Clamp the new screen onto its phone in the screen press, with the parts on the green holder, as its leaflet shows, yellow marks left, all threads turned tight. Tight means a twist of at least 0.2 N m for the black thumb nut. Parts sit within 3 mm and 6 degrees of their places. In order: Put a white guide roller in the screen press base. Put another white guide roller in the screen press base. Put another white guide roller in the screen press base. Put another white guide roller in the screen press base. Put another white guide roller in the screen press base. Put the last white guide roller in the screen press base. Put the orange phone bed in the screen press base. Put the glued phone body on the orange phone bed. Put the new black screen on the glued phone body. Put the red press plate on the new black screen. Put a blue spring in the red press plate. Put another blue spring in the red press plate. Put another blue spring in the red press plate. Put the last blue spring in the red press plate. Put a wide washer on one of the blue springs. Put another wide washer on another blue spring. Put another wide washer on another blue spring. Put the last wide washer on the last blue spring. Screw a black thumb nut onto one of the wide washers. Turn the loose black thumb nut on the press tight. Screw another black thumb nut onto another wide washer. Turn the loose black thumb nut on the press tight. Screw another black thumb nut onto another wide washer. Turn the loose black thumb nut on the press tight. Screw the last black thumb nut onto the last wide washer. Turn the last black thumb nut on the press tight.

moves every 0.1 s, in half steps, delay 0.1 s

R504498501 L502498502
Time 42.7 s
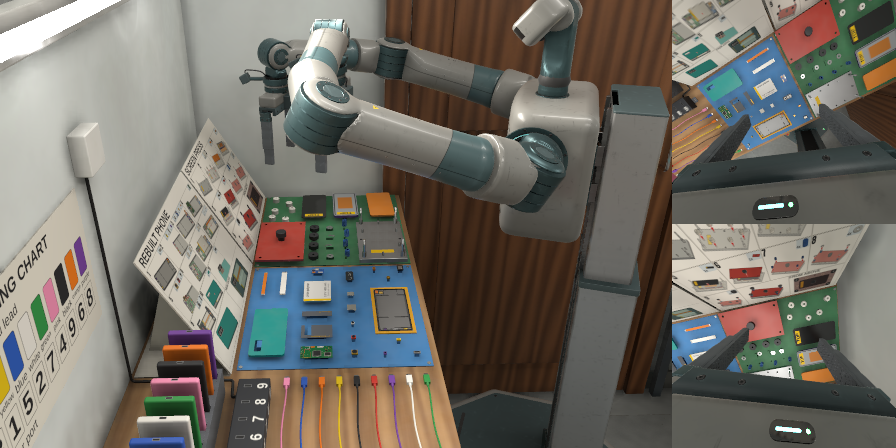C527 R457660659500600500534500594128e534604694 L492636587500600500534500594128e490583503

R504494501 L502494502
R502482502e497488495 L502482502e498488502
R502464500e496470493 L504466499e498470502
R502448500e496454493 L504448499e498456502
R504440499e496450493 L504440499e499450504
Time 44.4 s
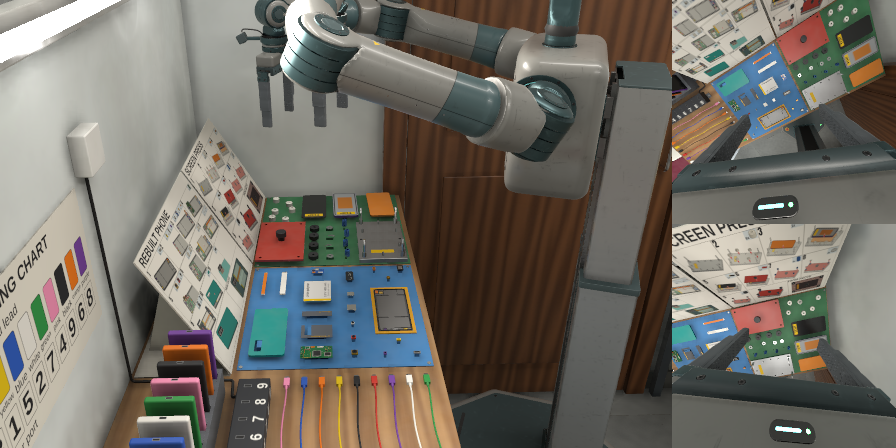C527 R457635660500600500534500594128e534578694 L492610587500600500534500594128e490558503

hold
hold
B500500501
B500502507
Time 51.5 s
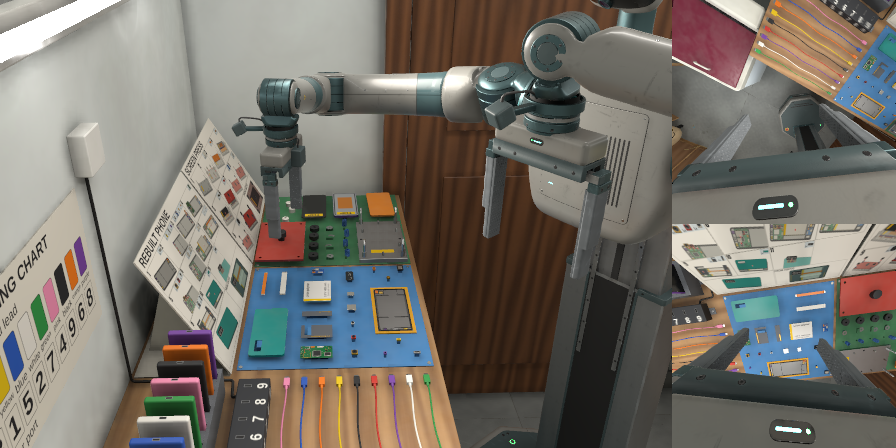C527 R467658555500600500526500597128e492610633 L559610436500600500438500579128e629558389

hold
hold
R501502520500504500500
R498510544500508500460
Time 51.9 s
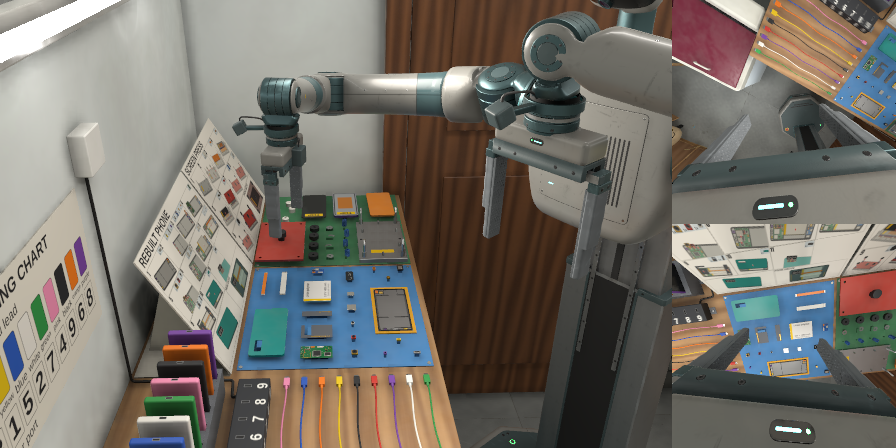C527 R468657555500600500527500596128e492610634 L559610436500600500438500579128e629558389

R495520577500514500460
R492526600500518500460
R491528615500522500460
R490530619500522500465
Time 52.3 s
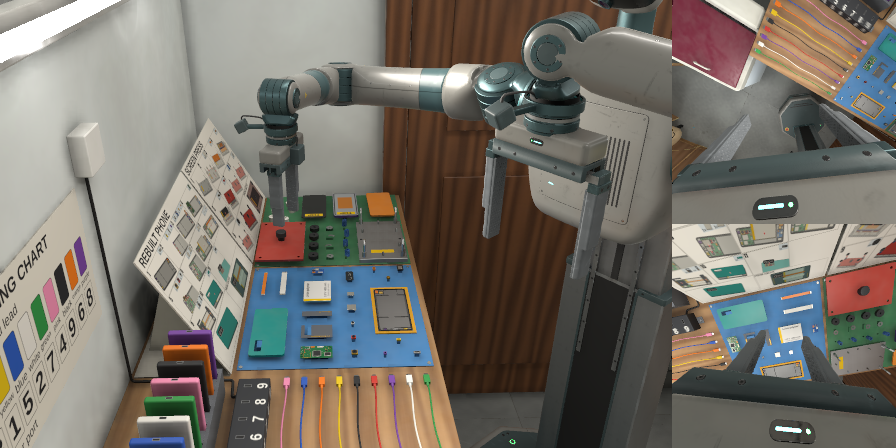C527 R466661569500600500535500594053e499607644 L559610436500600500438500579128e629558389

R490532617500522502500
R488532618500522502500
R488532618500522502500
R488532618500522500500
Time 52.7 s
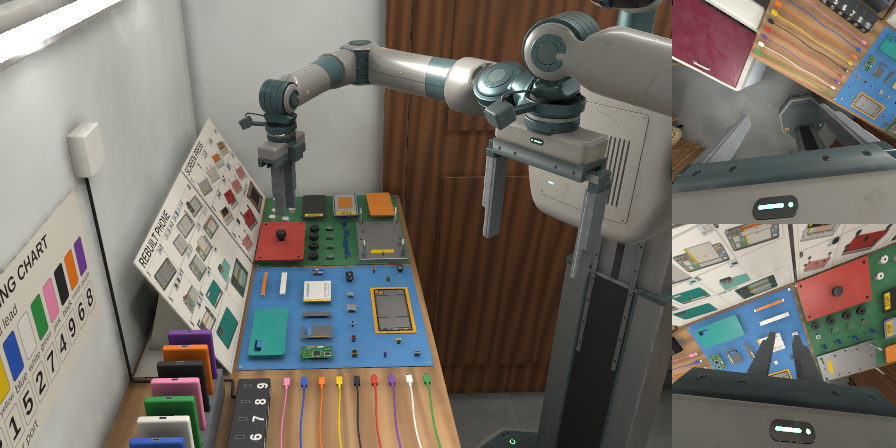C527 R464668590500600500547500588033e511598658 L559610436500600500438500579128e629558389

R489534615500522500500
R490536617500524500500e551460536
R490538617500522502500e543468527
R489538615500522502500e540470524
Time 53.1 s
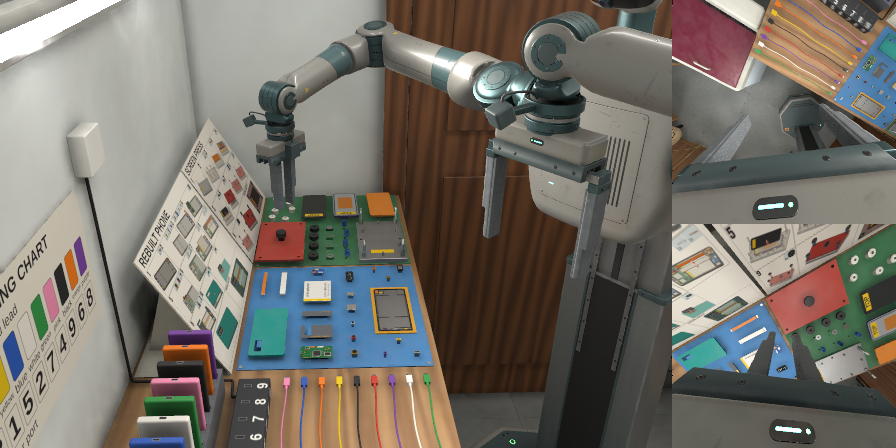C527 R462674611501600500560500580033e522588667 L559610436500600500438500579128e629558389

R489538615500522502500e533478519
R491540615500522502500e523484513
R489542613500522502500
R491546613500522500500
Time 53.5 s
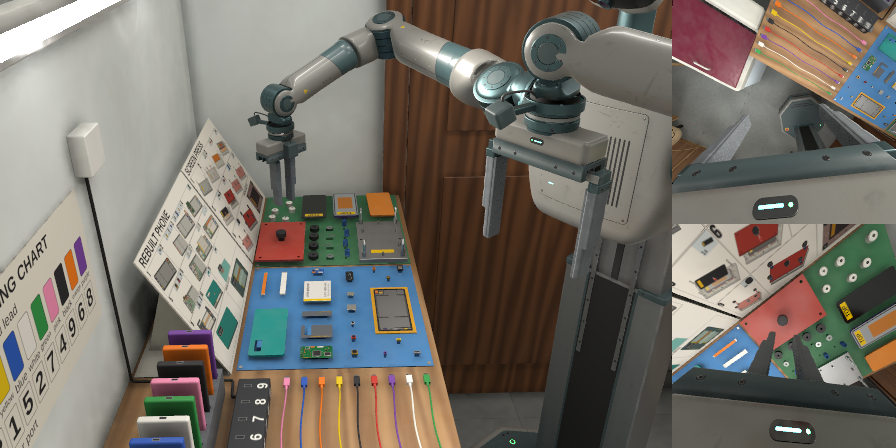C527 R460682632500600499570500572033e529584670 L559610436500600500438500579128e629558389

R490548611502522500500
R490552609502522502500
R491556603502522502500
R492560592500522502500
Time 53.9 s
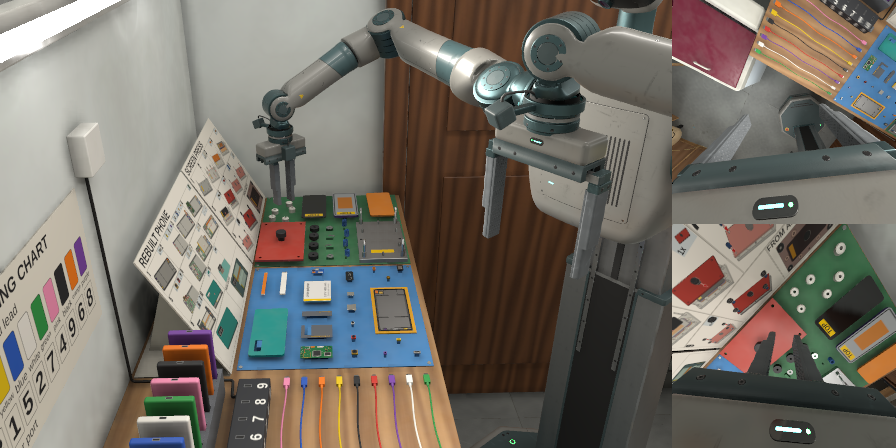C527 R458692652500600500579500561033e530583671 L559610436500600500438500579128e629558389

R495558569500520502500
R496554546500514502500
R499542523502508502500
R500530510
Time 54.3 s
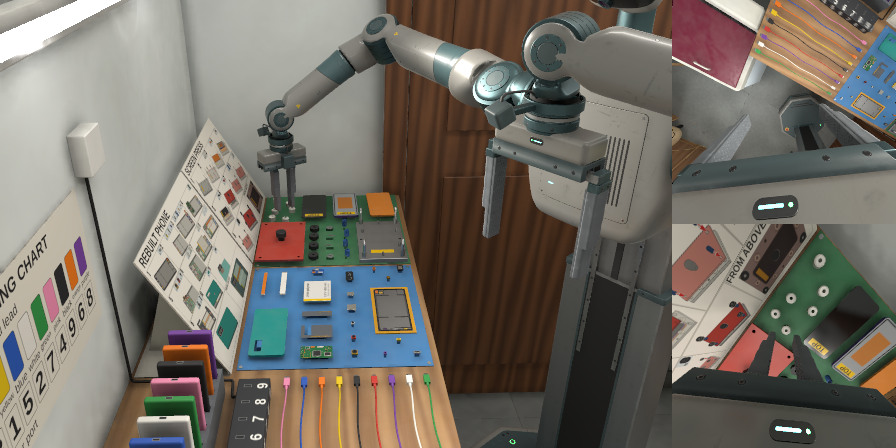C527 R457702664500600499585501552033e528586670 L559610436500600500438500579128e629558389

R504516501
hold
hold
hold
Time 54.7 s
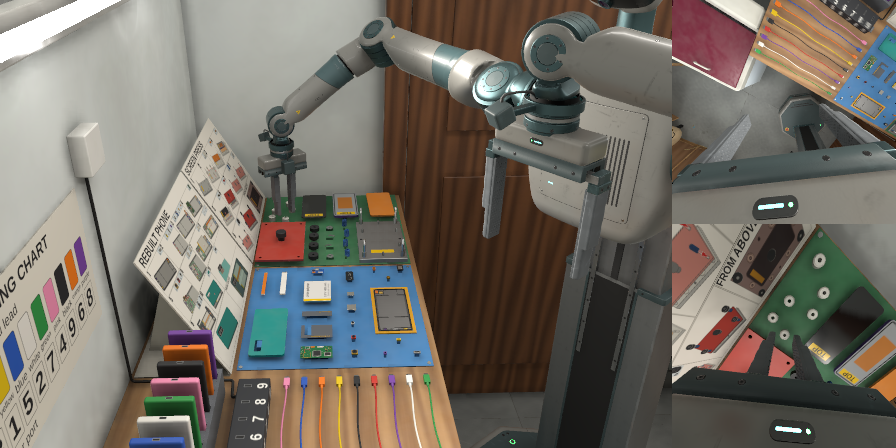C527 R457706664500600500586500551033e526588669 L559610436500600500438500579128e629558389

hold
hold
hold
R500496498
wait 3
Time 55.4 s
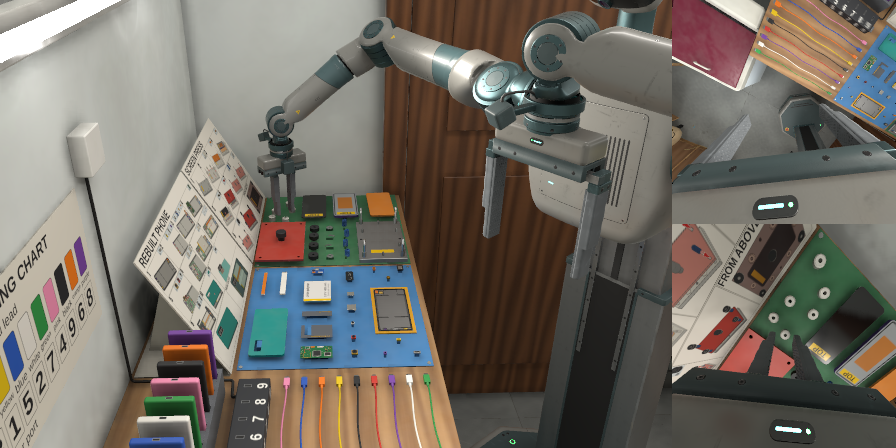C527 R457706664500600500586500551033e526588669 L559610436500600500438500579128e629558389

R502518502
R503538503
R503546503
R502538502
R502520502500500500500
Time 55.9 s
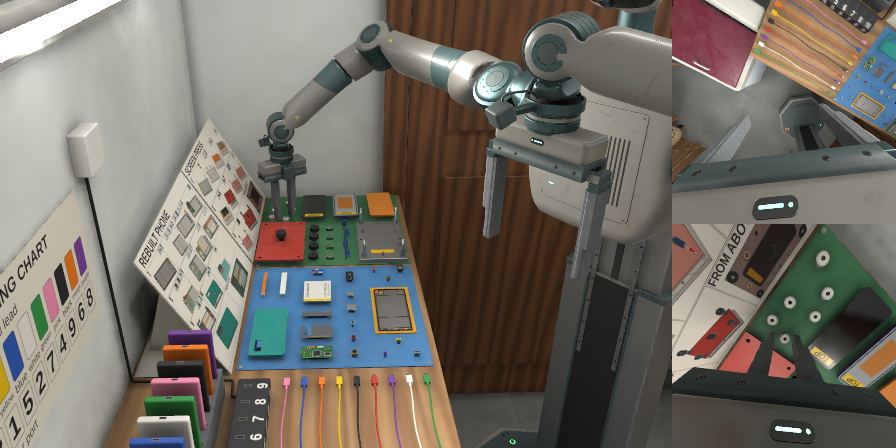C527 R457711664500600500586500551033e524591668 L559610436500600500438500579128e629558389

hold
hold
R504500499500500500468
hold
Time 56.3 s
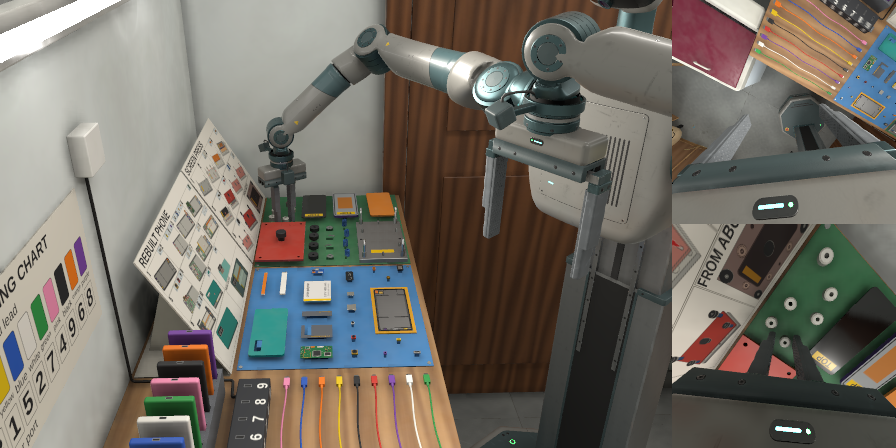C527 R456714665500600500586500551032e523592667 L559610436500600500438500579128e629558389

hold
hold
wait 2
R502478500
R504452499
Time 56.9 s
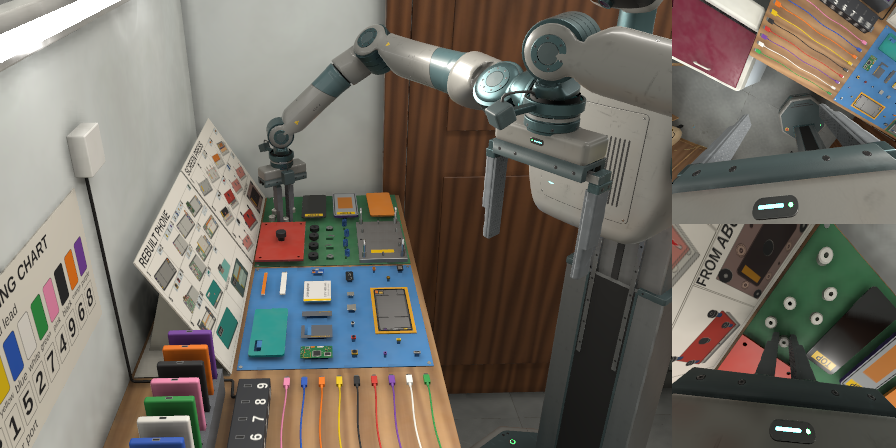C527 R457714665500600500586500551019e523592667 L559610436500600500438500579128e629558389

R507414496
R518394488e545456525
R544404469
R572428447
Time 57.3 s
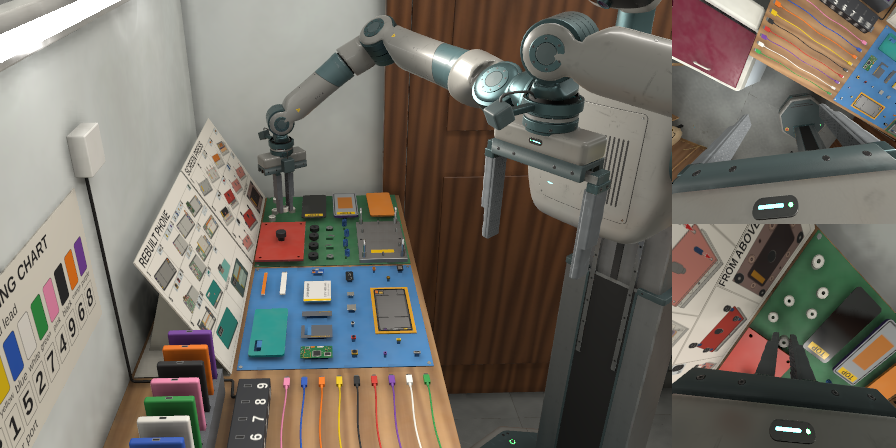C527 R457702664500600500586500551019e528586670 L559610436500600500438500579128e629558389

R591456432
R600472424
R603484421
R605492421e535468509
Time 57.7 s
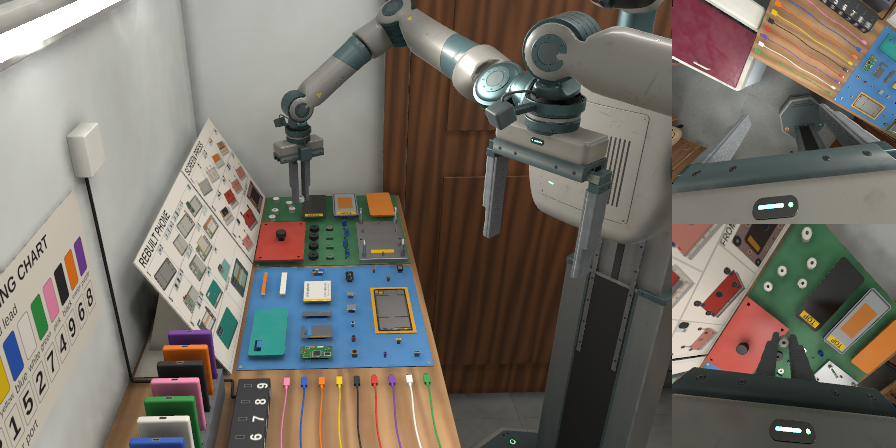C527 R471692653499600501586500551019e538575674 L559610436500600500438500579128e629558389

R607500422
R607506420
R605514423
R604522423
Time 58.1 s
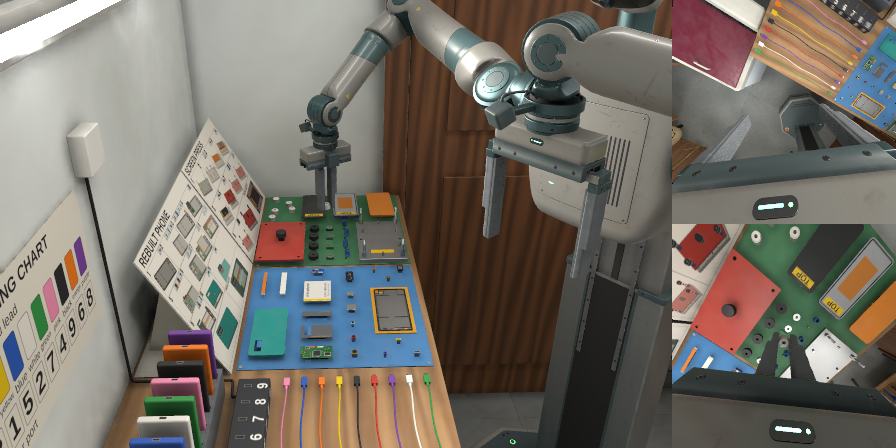C527 R489692639499600501586500551019e544569675 L559610436500600500438500579128e629558389

R597532429
R586542435e477530497
R565550450e471542498
R544554467
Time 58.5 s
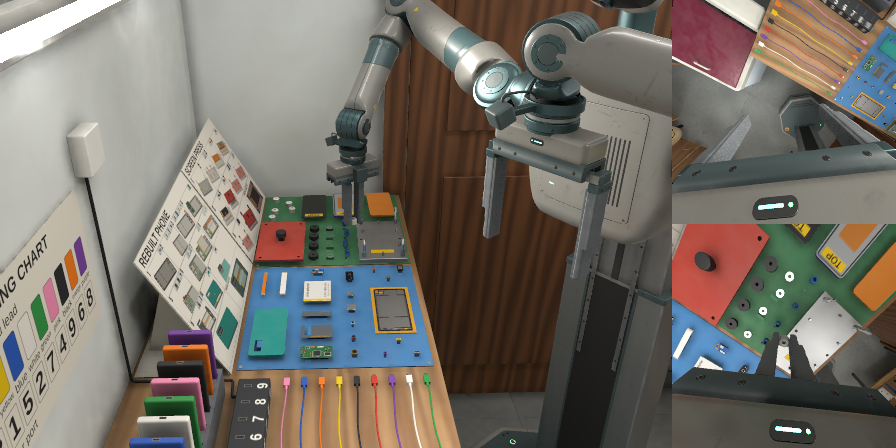C527 R506697626500600501586500551019e542570674 L559610436500600500438500579128e629558389

R523544484
R511532493
R505516497
R504506499
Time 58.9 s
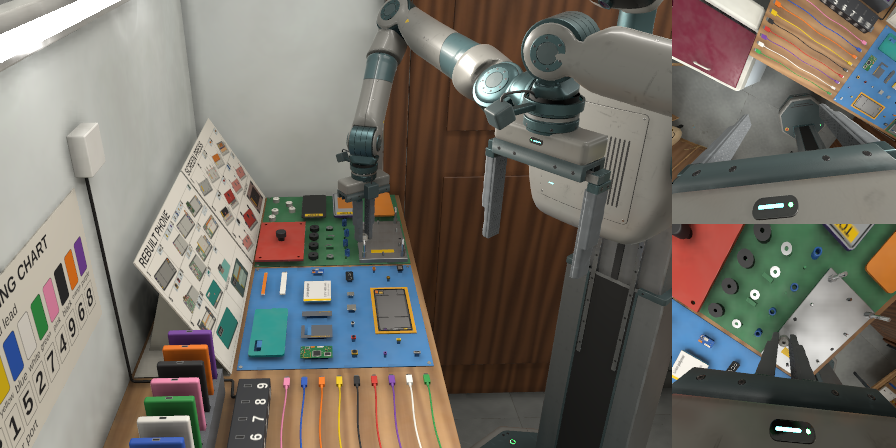C527 R511706621500600500586500551019e537576674 L559610436500600500438500579128e629558389

hold
hold
hold
R502502502
R502506502
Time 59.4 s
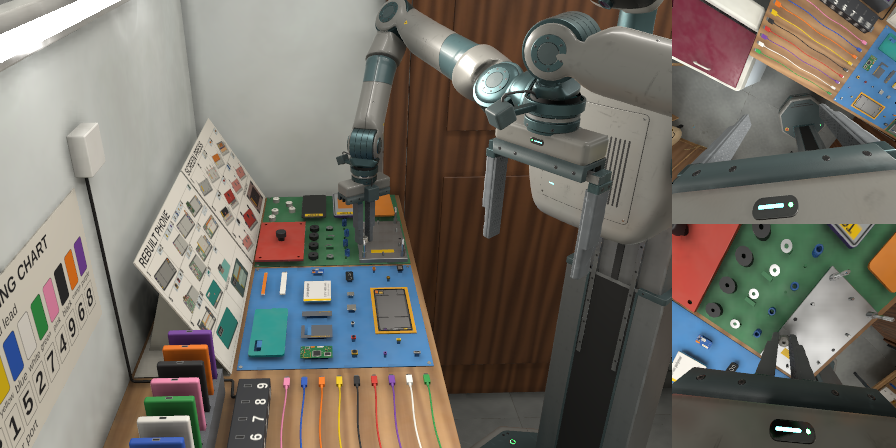C527 R512707621500600500586500551019e537577673 L559610436500600500438500579128e629558389

R502510502
R502512502
R502514502
R502514502
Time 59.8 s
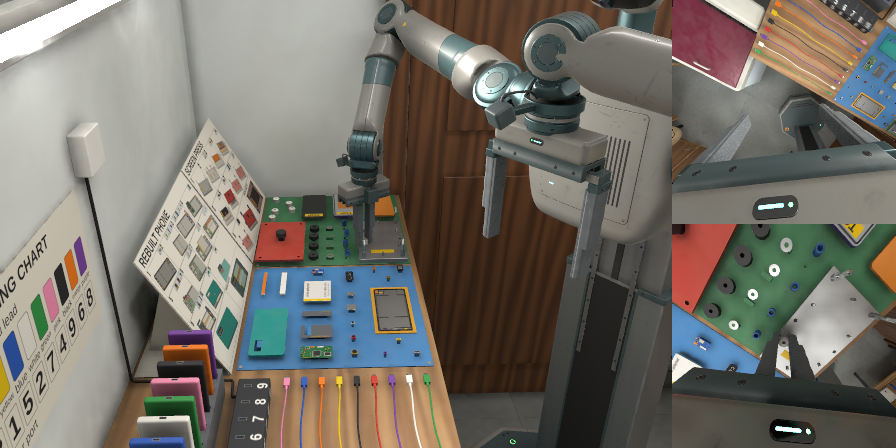C527 R512709622500600500586500551019e536578673 L559610436500600500438500579128e629558389

R502510500
hold
hold
R502500500500500500510
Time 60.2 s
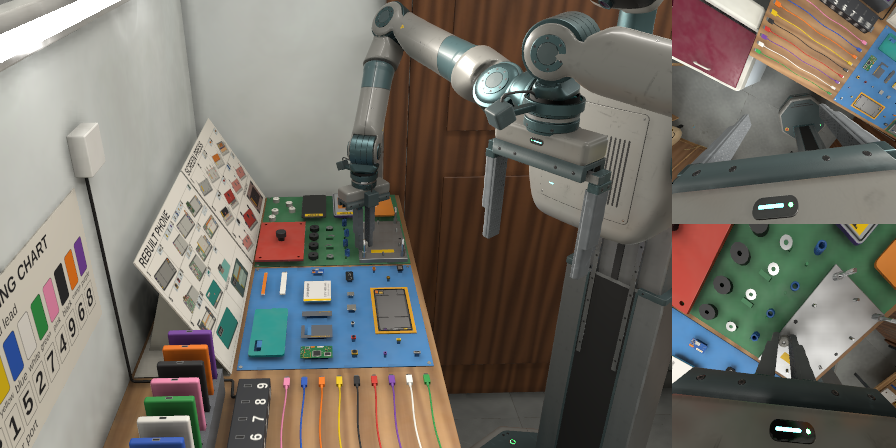C527 R512711622500600500586500551019e535579673 L559610436500600500438500579128e629558389

hold
R504496499
R504478499
R499454504500500500503
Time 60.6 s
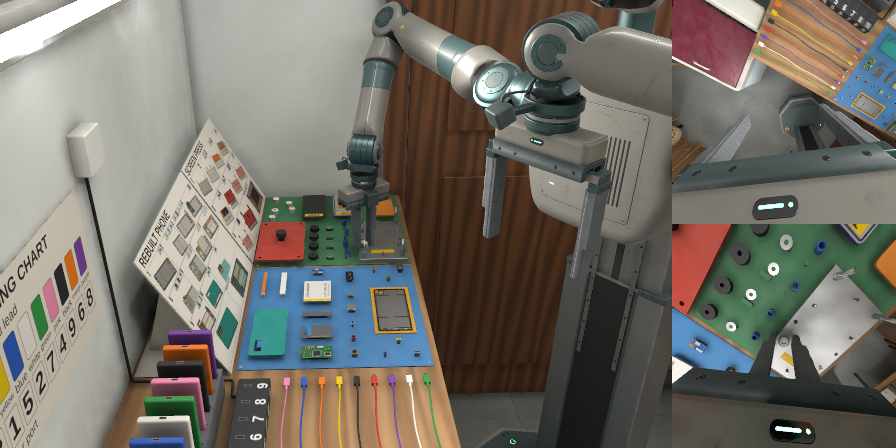C527 R512711622500600500586500551029e535579673 L559610436500600500438500579128e629558389

R483434524500504500500
R464428549500506500500
R447438572500510500500e547450508
R434452587498514500500e538464506
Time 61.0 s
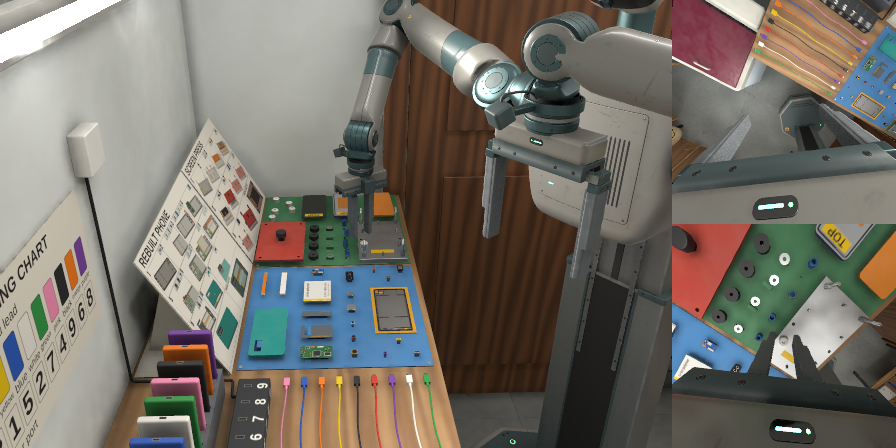C527 R509701625500600500587500550032e541572674 L559610436500600500438500579128e629558389

R427468593498516500500e526480504
R424474597500516502500e513492503
R424482597500516502500e503506503
R424484599500518502500e497514503
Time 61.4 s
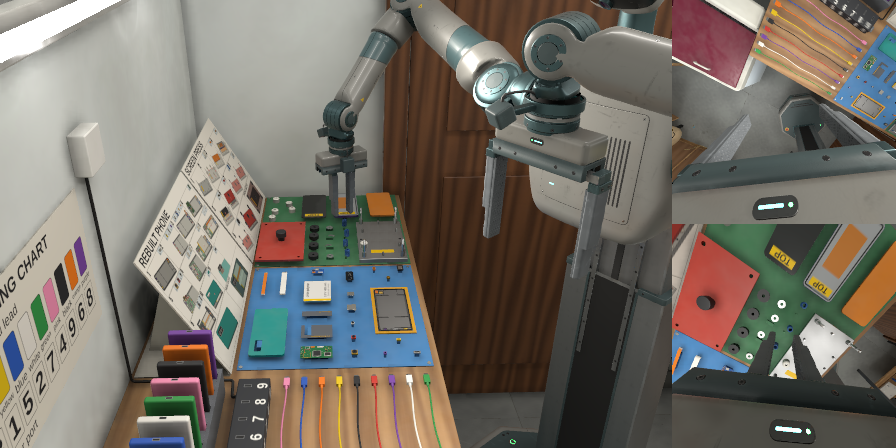C527 R496694642500600499591500542032e546567675 L559610436500600500438500579128e629558389

R424490599500518502500e488524503
R424492597502516502500e482528500
R424496597502516502500e471538498
R424502597502516502500e464544496
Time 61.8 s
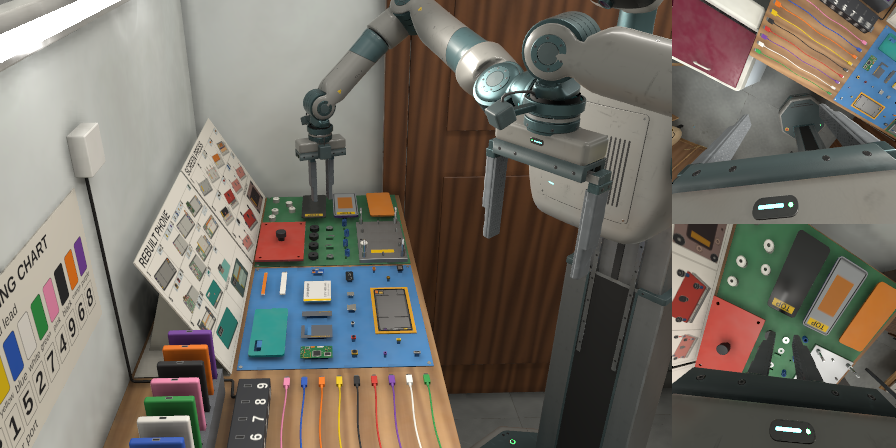C527 R482693660500600499595500532032e545570675 L559610436500600500438500579128e629558389

R424508597500516502500e459548493
R426514599502516502500e450556489
R429522594502518502500
R435532584502516502500
